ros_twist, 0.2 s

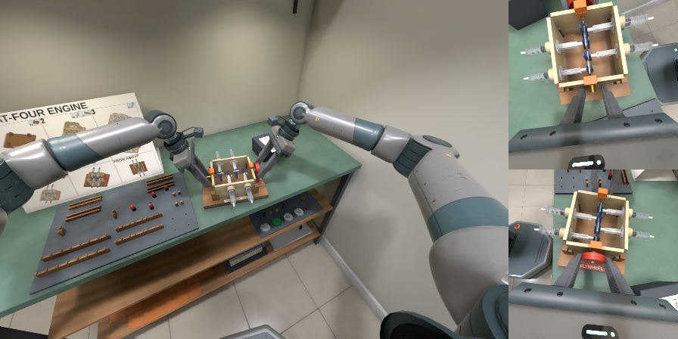R 664 -162 70, 0 55 -84, 100 0 0, 55. L 665 41 58, 0 -34 -94, -100 1 0, 38. Base. Head -13 43. Camera 137 -19 579, 71 -17 -69, -23 -97 0

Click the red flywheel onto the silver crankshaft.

right_twist: {linear: {x: -0.001, y: 0.028, z: 0.000}, angular: {x: 0.00, y: 0.00, z: 0.00}}
right_gripper: {position: 0.045}
left_twist: {linear: {x: 0.000, y: 0.000, z: 0.000}, angular: {x: 0.00, y: 0.00, z: 0.00}}
left_gripper: {position: 0.038}
cmd_vel: {linear: {x: 0.000, y: 0.000}, angular: {z: 0.00}}
head: {pan: 0.00, tilt: 0.00}
